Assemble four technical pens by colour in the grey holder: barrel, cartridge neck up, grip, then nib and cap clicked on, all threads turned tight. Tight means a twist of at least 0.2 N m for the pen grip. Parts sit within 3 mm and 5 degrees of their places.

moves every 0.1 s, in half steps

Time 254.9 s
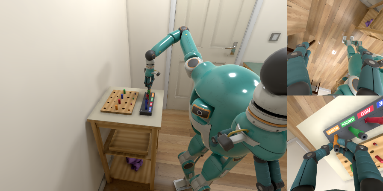C533 R510640497499600500443499418006t500489645i512513646m488510646e569554534 L549579298500600500475500597126t500575645i512426647m488426647e619543283

hold
Rt500506498i500494498m500496499
R500500500500494500500t500502499i500498499m500499499
R498500500500482500500t500499500i500501500m500501500
R498500500500444500500t500498500i500502500m500502500
R496500500500404500500t500497500i500503500m500503500
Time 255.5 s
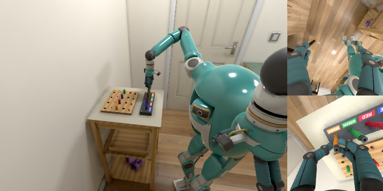C533 R510640497499600500460499408009t500487646i512515647m488511646e569554534 L549579298500600500475500597126t500575645i512426647m488426647e619543283

R496500500500386500500m500503500
R496500498500382500500i500502500e496510506
R496500498500382500500t500498500i500500499m500503500
R496500498500382500500i500499500
R500502496500382500500
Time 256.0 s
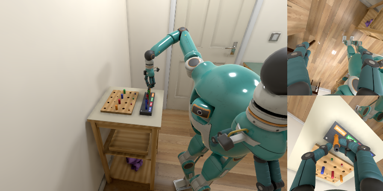C533 R509640496499600499561500421015t500484646i512517646m488515646e568556535 L549579298500600500475500597126t500575645i512426647m488426647e619542283

R500500496500380500500t500499500
R500500496500380500500e500510504
R500500496500382500500
R500500496500382502500
R502498496500382502500
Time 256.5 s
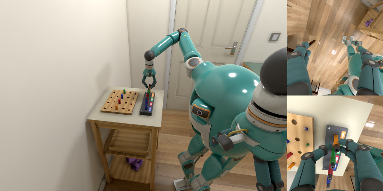C533 R509640495500600499598501518016t500483646i512516647m488516646e568557535 L549579298500600500475500597126t500575645i512426647m488426647e619543283

R504500498500382500500
R504500498500384500500e500508504
R504500498500382500500
R504500500500380500500
R504502502500382500500
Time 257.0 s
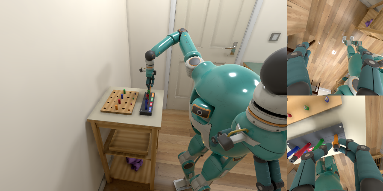C533 R510640495500600499529501596016t500483646i512516647m488516646e568558536 L549579298500600500475500597126t500575645i512426647m488426647e619542283

R502500500500382500500
R504500502500380500500e504506502
R504500504500380500500
R502498504500382500500
R500498504500384500500
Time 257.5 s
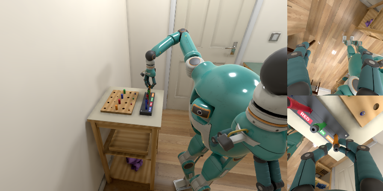C533 R511640495500600500429500570016t500483646i512516647m488516646e569558536 L549579298500600500475500597126t500575645i512426647m488426647e619542283

R500498504500382500500e506506502
R500500504500382502500
R500500502500382502500
R500498502500390500500
R500498502500430500500
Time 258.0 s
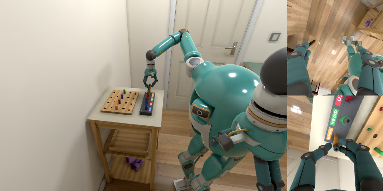C533 R511640496499600500404499471016t500483646i512516647m488516646e570559536 L549579298500600500475500597126t500575645i512426647m488426647e619543283

R498500500500474500500
hold
hold
Rt500501500i500499500
R500500500500504500500t500505500i500495500m500496500
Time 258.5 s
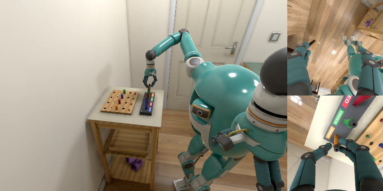C533 R510640496499600500408499460016t500483646i512516647m488516646e570559536 L549579298500600500475500597126t500575645i512426647m488426647e619543283

R500500500500506500500
R500500500500510500500t500505500i500495500m500496500
R500500500500516500500t500501500i500499500m500496500
R502500500500530500500t500502499i500498499m500499500e500504502
R502502498500548500500t500505498i500496499m500498499
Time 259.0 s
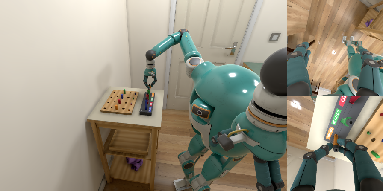C533 R511639496499600500403499474009t500486646i512513647m488512647e570559536 L549579298500600500475500597126t500575645i512426647m488426647e619542283

R500502496500576500500t500509496i500494498m500496498
R500502496500600500500t500510496i500493497m500494497
R500500496500612500500
R500500498500612500500i500493497m500494498e496502500
R498500498500612500500
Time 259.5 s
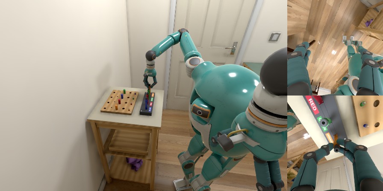C533 R511640495499600500418499558006t500489645i512512646m488511646e569558536 L549579298500600500475500597126t500575645i512426647m488426647e619542283

R498500498500614500500
R498500498500614500500
R496500498500614500500e496502500
R496500498500614500500
R496500500500614500500
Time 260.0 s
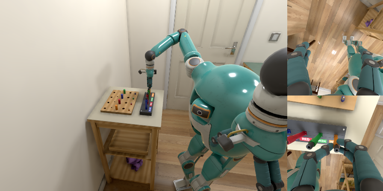C533 R510640495500600500509500600006t500489645i512512646m488511646e568558536 L549579298500600500475500597126t500575645i512426647m488426647e619543283

R496500500500614500500
R496500500500614500500
R498500502500614500500e500502502
R498500502500614500500
R498500504500614500500
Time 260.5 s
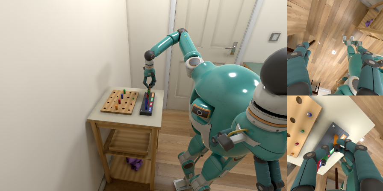C533 R509640495500600499591500541006t500489645i512512646m488511646e567558536 L549579298500600500475500597126t500575645i512426647m488426647e619542283

R498502504500614500500
R498500504500614500500
R500500504500614500500e504500500
R500500504500614500500
R502500504500614500500
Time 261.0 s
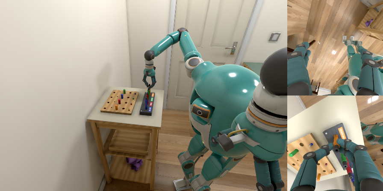C533 R509640496500600499581500442006t500489645i512512646m488511646e568557535 L549579298500600500475500597126t500575645i512426647m488426647e619542283

R502500504500616500500
R502500502500614500500
R504500502500614500500e504498500
R504500502500614500500
R504500500500614500500
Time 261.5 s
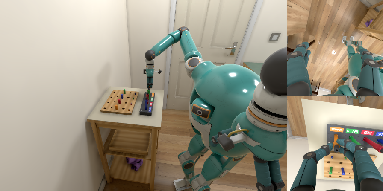C533 R510640497499600499489499401006t500489645i512512646m488511646e569555535 L549579298500600500475500597126t500575645i512426647m488426647e620542283

R504502500500606500500
R502500500500568500500
hold
R500500500
hold
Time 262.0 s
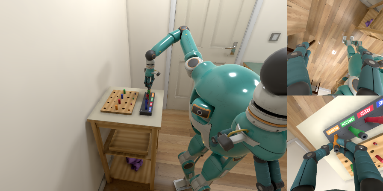C533 R510640497499600499442499418006t500489645i512512646m488511646e569554534 L549579298500600500475500597126t500575645i512426647m488426647e619542283

Rt500506498i500495498m500495498
R500500500500498500500t500502499i500498499m500498499
R498500500500494500500t500499500i500501500m500501500
R498500502500490500500t500498500i500502500m500502500
R498500500500482500500t500497500i500503500m500504500
R498500500500448500500t500496500i500504500m500504500e500508502
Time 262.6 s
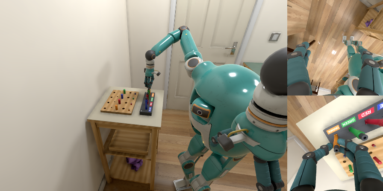C533 R510640497499600499449499414010t500486646i512514646m488514646e569554534 L549579298500600500475500597126t500575645i512426647m488426647e619542283

R496500500500410500500i500504500m500504500
R496500500500390500500t500497500i500502500m500502500
R496500498500388500500
R498500496500386500500e496510504
R498500496500386500500t500499500
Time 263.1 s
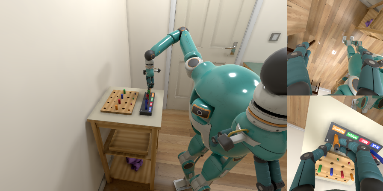C533 R509640496499600499540499408018t500482646i512517646m488517646e568556535 L549579298500600500475500597126t500575645i512426647m488426647e619542283

R498500498500386500500
R498500498500388500500
R500500496500388500500m500501500
R500500496500386500500e498508504
R502500496500388500500
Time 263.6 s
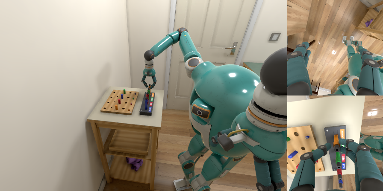C533 R509640496500600499599499489019t500481646i512517646m488517646e567557535 L549579298500600500475500597126t500575645i512426647m488426647e619543283

R500500496500388502500
R502500496500386500500
R504500498500386500500e500506504
R504500498500386500500
R504500498500386500500
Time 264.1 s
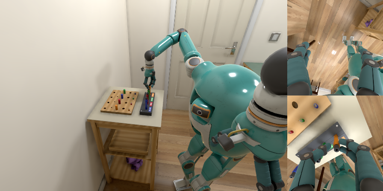C533 R509640495500600500559500580019t500481646i512517646m488518646e567558536 L549579298500600500475500597126t500575645i512426647m488426647e620542283

R504502500500388498500
R504500500500388494500
R502500500503392480500
R498502500508394466500
R496504498516396463500
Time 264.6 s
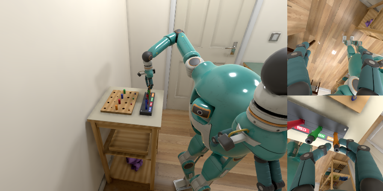C533 R510640495512599506463499593019t500481646i512517646m488518646e559560535 L549579298500600500475500597126t500575645i512426647m488426647e619542283

R498504496524394465500
R500502496531396471500
R502502496533402477500
R502502496525430487500
R500500498514460493500
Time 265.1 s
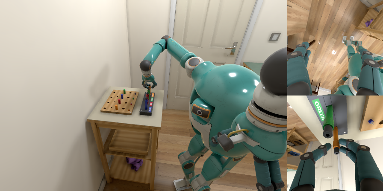C533 R510640495513588545405499530019t500481646i512517646m488518646e539569531 L549579298500600500475500597126t500575645i512426647m488426647e619542283

R500500500506482496500
R500500500504494500500e494496496
R502502500502498500500
R500500498
hold
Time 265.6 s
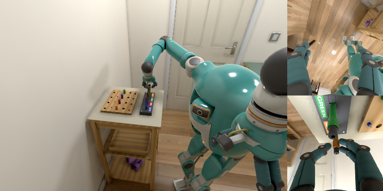C533 R510640495510586549402499521019t500481646i512517646m488518646e538570530 L549579298500600500475500597126t500575645i512426647m488426647e619542283

hold
hold
R500500500500502500500t500505500i500495500m500496500
R500502500500506500500
R500502500500512500500t500505500m500496500
R498502500500520500500m500496500
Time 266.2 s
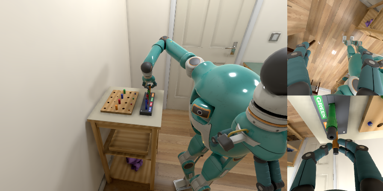C533 R510641495512587549403499526012t500485646i512514647m488514646e537570530 L549579298500600500475500597126t500575645i512426647m488426647e619542283

R498502500500536500500t500500499i500500499m500496500
R496502500500554500500m500496501
R496502502500578500500t500502499i500499500m500500499
R494500504500598500500t500516493i500489496m500490495
R494500504500610500500t500527487i500480492m500482491
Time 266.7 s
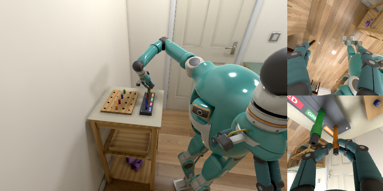C533 R510641495538587533435500576008t500487645i512513646m488511646e536571530 L549579298500600500475500597126t500575645i512426647m488426647e619542283

R496500506500612500500t500527485i500479490m500480490
R498500508502612500500t500528483i500476488m500479489
R498500508502610500500t500527484
R500500508500610500500t500524486i500478490m500482491
R502500508500612500500
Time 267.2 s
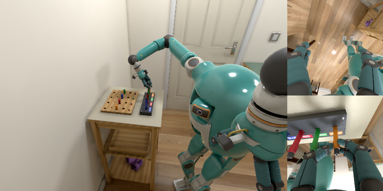C533 R509641495548586484532500595005t500489644i512513646m488510645e546567534 L549579298500600500475500597126t500575645i512426647m488426647e619542283

R502500508500610500500e575468515
R504500508500612500500
R506500506500610500500
R508498506500608500500
R506498504500592500500
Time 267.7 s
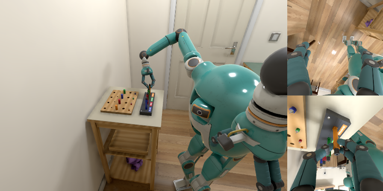C533 R509641496511586451598500521005t500489644i512513646m488510645e569557535 L549579298500600500475500597126t500575645i512426647m488426647e619542283

R504498502500574500500t500525485i500477489m500480490e564474491
R502500502500560500500t500529482i500475487m500478488
R502498502500550502500t500532479i500472485m500475486
R504498502500540502500t500533478i500471485m500474485
R504498500500530500500
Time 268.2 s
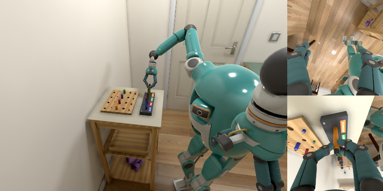C533 R509641497484586452595500468005t500489644i512512645m488510645e581551532 L549579298500600500475500597126t500575645i512426647m488426647e619542283

R500498500498518500500
hold
hold
R500498500
hold
R500496500
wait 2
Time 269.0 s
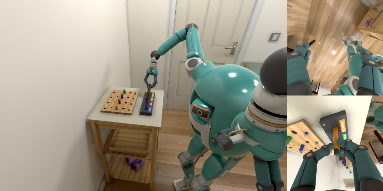C533 R509641497481586453592499461004t500490644i512512645m488510645e582549531 L549579298500600500475500597126t500575645i512426647m488426647e619542283

R502496500500516500500
R502496500500530502500
R502496500498524502500
hold
hold
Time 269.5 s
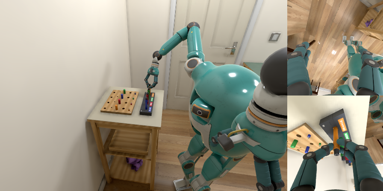C533 R509641496475586456586500449004t500489644i512512645m488510646e584547530 L549579298500600500475500597126t500575645i512426647m488426647e619542283

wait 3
R500494502
hold
hold
R502494500500518502500m500473484
R502494500500530502500
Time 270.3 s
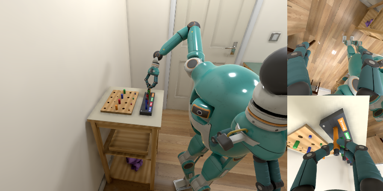C533 R509641496471587459582500443005t500489644i512512645m488511646e585546529 L549579298500600500475500597126t500575645i512426647m488426647e619542283

R502494502498524500500
hold
R500494502498504502500
hold
hold
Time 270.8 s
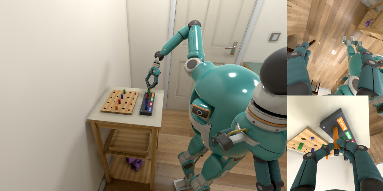C533 R510641497469587461578500438005t500489644i512512645m488511646e586544528 L549579298500600500475500597126t500575645i512426647m488426647e619542283

R500494500498516502500
R502494500498530502500
R502494500498536502500t500532479i500473486m500470483e513480483
R500494500498534502500e517490489
R498496500500522502500
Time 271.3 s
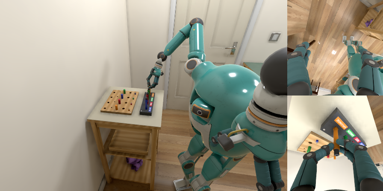C533 R510641497461587469561499421005t500490644i512510646m488513647e587540524 L549579298500600500475500597126t500575645i512426647m488426647e619542283

Rm500468481
hold
hold
Rt500517491i500486494m500483492
R496498500t500501500i500499500m500499500
Rt500498500i500502500m500501500
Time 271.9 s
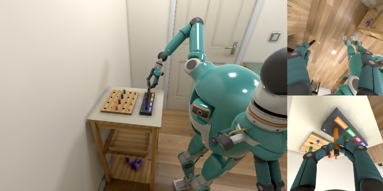C533 R510641497460587470560500420006t500489644i512511646m488514647e587539524 L549579298500600500475500597126t500575645i512426647m488426647e619542283

Rt500497500i500503500m500502500
Rt500497499i500505500m500502499
R502498498498500500500t500492500i500509500m500506499e514514509
R502494498t500492501i500512501e533538524
Ri500508501e531538521
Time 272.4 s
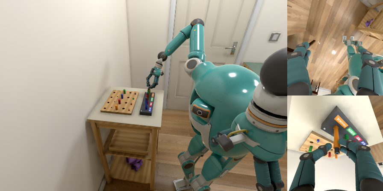C533 R510640497460586469560499420021t500481645i512518646m488520647e590543526 L549579298500600500475500597126t500575645i512426647m488426647e619542283

Rt500496501i500503501m500501500
hold
hold
R500500500
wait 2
R500502500
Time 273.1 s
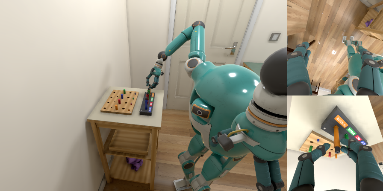C533 R510640497460586469560499420027t500478646i512522647m488521646e592545527 L549579298500600500475500597126t500575645i512426647m488426647e619542283

hold
R500502500
hold
hold
hold
R498488498502504490500
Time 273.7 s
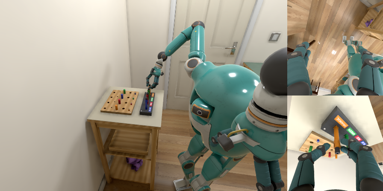C533 R510640497460586469560499420027t500478646i512522647m488521646e592545527 L549579298500600500475500597126t500575645i512426647m488426647e619542283

R498476498505510478500
R496468498507514470500
R494466500509514468500
R490470500509512468500
R484472499509512470500
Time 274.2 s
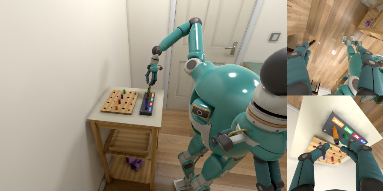C533 R509633497481596479550491414027t500478646i512522647m488521646e583539524 L549579298500600500475500597126t500575645i512426647m488426647e619542283

R476478501511514470500e437510511
R470486503513514471500
R464492502515512471500
R458498504513510473500
R434500509509506482500
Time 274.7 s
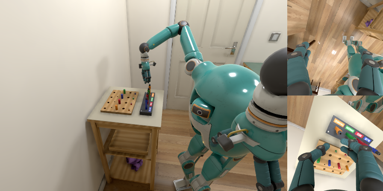C533 R501629498505599492537490407027t500478646i512522647m488521646e563546529 L549579298500600500475500597126t500575645i512426647m488426647e619542283

R409506514
R407524516
R421544514
R448568508
R474584503
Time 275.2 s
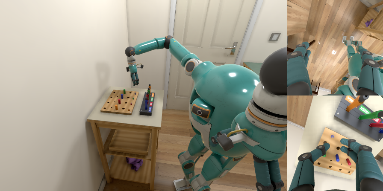C533 R480638501509599493535490407027t500478646i512521647m488521646e544571534 L549579298500600500475500597126t500575645i512426647m488426647e619542283

R492578502
R500558500
R500530500
R500510500
R500502500
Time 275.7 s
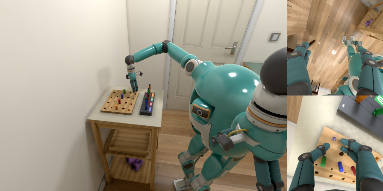C533 R479651502508599493536491407027t500478646i512521647m488521646e542578534 L549579298500600500475500597126t500575645i512426647m488426647e619542283

hold
hold
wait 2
R500506500t500505500i500495500m500495500
R500514500500502498500
R502522502t500505500i500495500m500495500
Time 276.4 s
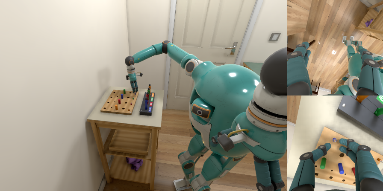C533 R479653502509599493535490407019t500482646i512518647m488518647e542579534 L549579298500600500475500597126t500575645i512426647m488426647e619542283

R500522502t500505500i500495500m500495500
R500516500t500505500i500495500m500495500
R500508500t500505500i500495500m500495500
Rt500505500i500495500m500495500
Rt500505500i500495500m500495500
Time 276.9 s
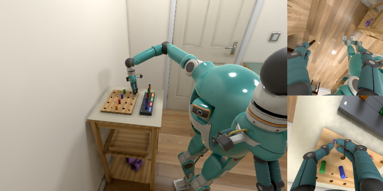C533 R479656502509599493535490407005t500489646i512511647m488511647e541580534 L549579298500600500475500597126t500575645i512426647m488426647e619542283

R500500500t500505500i500495500m500495500
Rt500505500i500495500m500495500
Rt500501500i500499500m500499500
Rt500502499i500498499m500498499
hold
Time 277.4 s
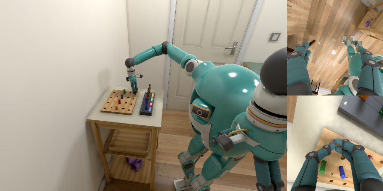C533 R479656502509599493535490407000t500493645i512507647m488506646e541580534 L549579298500600500475500597126t500575645i512426647m488426647e619542283

Rt500503499i500497499m500498499
hold
Rm500499500
R500498500
R500496500
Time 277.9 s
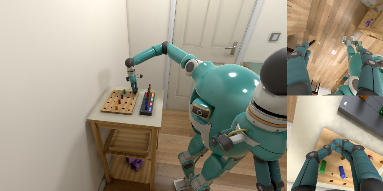C533 R479655502509599493535490407000t500493645i512507647m488505646e541580534 L549579298500600500475500597126t500575645i512426647m488426647e619542283

Ri500497499
R500496500
R500494500
R500492500
R500492500
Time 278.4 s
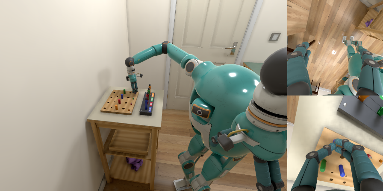C533 R479654502509599493535490407000t500493645i512507647m488505646e541579534 L549579298500600500475500597126t500575645i512426647m488426647e619542283

R500490500
R500482498
R500472494
R507454482
R514438467
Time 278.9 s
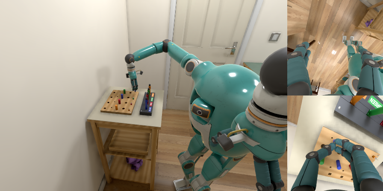C533 R480646499509599493535491407000t500493645i512507647m488505646e542576534 L549579298500600500475500597126t500575645i512426647m488426647e619542283

R523436445
R529444427
R532454419
R534458413
R536460412
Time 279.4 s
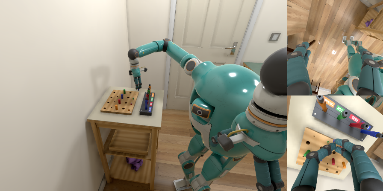C533 R489632479508599494535491407000t500493645i512507647m488505646e540575533 L549579298500600500475500597126t500575645i512426647m488426647e619542283

R536460412
R536460414
R534462415
R534468415
R532478423
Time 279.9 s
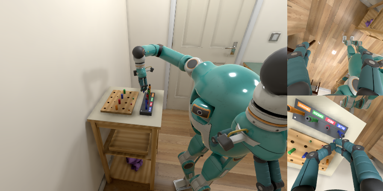C533 R498622456508599494535491407000t500493645i512507647m488505646e527582526 L549579298500600500475500597126t500575645i512426647m488426647e619542283

R520500449
R511518474
R504518492
hold
hold
